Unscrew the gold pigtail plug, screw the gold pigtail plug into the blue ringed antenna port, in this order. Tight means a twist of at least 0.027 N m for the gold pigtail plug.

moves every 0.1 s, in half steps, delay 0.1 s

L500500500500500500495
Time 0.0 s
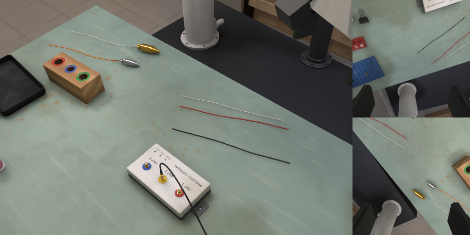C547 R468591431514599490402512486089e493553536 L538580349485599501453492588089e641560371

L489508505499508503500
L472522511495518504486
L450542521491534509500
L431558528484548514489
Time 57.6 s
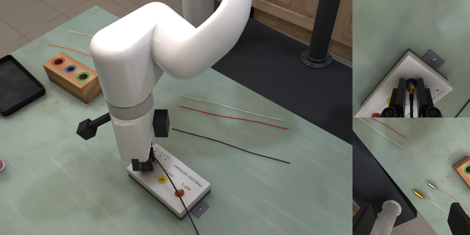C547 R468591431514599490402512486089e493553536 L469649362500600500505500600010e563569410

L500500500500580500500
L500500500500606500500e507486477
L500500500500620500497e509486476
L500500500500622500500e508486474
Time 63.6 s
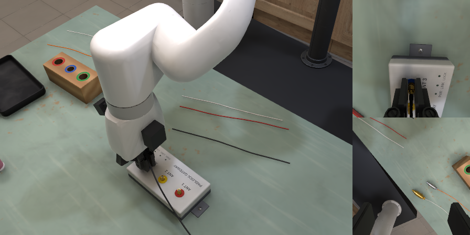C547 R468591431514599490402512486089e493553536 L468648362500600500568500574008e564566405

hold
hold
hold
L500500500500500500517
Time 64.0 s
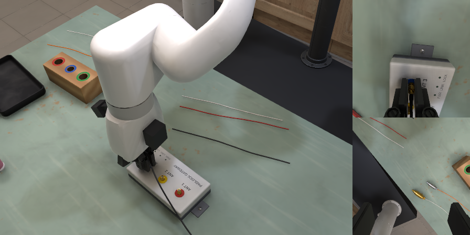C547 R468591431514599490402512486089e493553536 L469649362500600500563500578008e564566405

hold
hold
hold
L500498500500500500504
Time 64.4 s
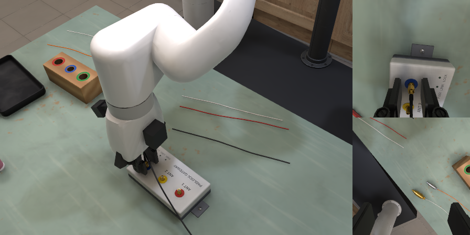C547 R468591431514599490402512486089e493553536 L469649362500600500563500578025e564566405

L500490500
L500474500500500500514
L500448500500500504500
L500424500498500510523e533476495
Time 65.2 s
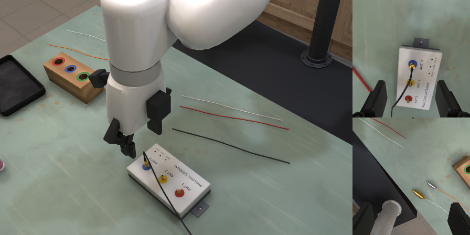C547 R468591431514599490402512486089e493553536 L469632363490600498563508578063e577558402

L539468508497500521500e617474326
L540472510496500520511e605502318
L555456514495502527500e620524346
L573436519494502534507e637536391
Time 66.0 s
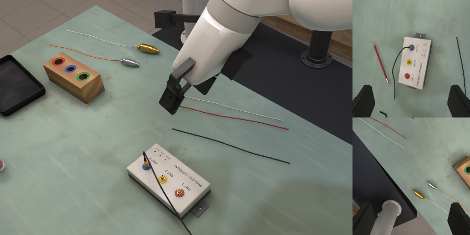C547 R468591431514599490402512486089e493553536 L491611367451587492554537576089e626559357

hold
hold
hold
L500502500
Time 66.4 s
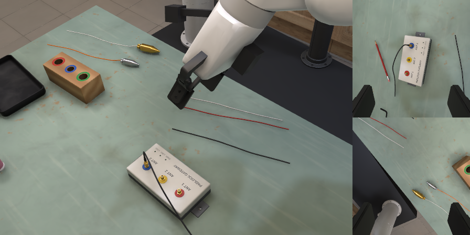C547 R469591431514599490402512486089e493553536 L493610367450586491553539576089e629560357

L500502500
L500504500
hold
L500502500
hold
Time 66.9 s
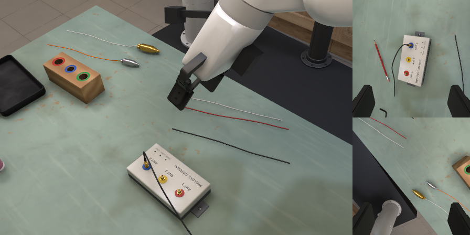C547 R468591431514599490402512486089e493553536 L493611367450586491553538576089e628559357

hold
hold
hold
hold
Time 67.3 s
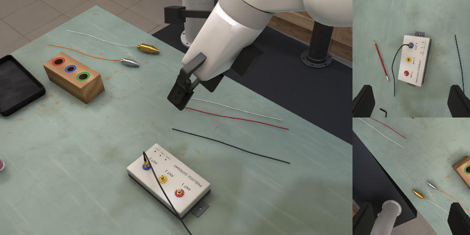C547 R468591431514599490402512486089e493553536 L493611367450586491553538576089e628559357

hold
hold
hold
hold
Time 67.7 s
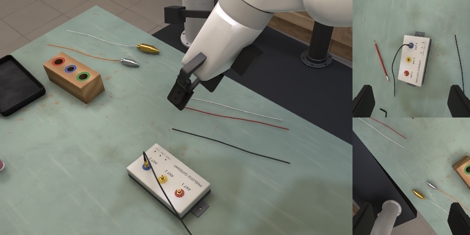C547 R468591431514599490402512486089e493553536 L493611367450586491553538576089e628559357

done
